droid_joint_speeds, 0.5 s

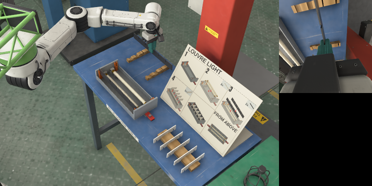R joints -2 90 92 77 90 88 46, 888 -314 930, 1 0 -100, 86 -52 1, 2. Torso joints 361. Base. Camera -341 -747 2061, 61 25 -75, 37 -93 -1

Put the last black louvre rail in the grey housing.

[-0.36, 0.02, -0.01, 1.04, -0.01, -0.04, -0.68, 1.00, -0.001, 0.000, 0.000, 0.000]
